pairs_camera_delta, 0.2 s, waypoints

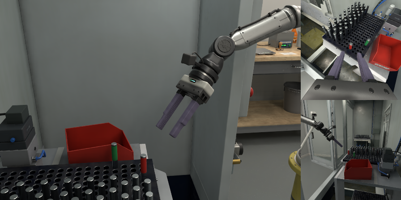R 42 68 677, -57 81 -12, -59 -30 75, 40. Camera 1431, 0 -93 -37

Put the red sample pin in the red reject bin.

position x=-18 y=+26 z=-6 rotation rx=-0.5 ry=+0.0 rz=+0.1
